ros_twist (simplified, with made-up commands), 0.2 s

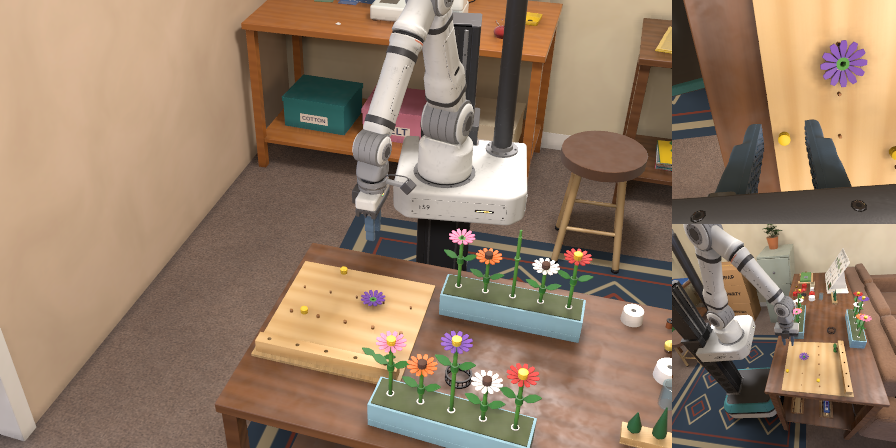R 423 -141 161, -1 1 -100, 99 -17 -1, 31. Base. Camera 1943 80 1279, -80 -16 -58, -18 98 -3

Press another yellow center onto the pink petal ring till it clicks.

twist: {linear: {x: -0.048, y: -0.178, z: -0.132}, angular: {x: 0.01, y: -0.03, z: 0.04}}
gripper: {position: 0.031}
cmd_vel: {linear: {x: 0.000, y: 0.000}, angular: {z: 0.00}}
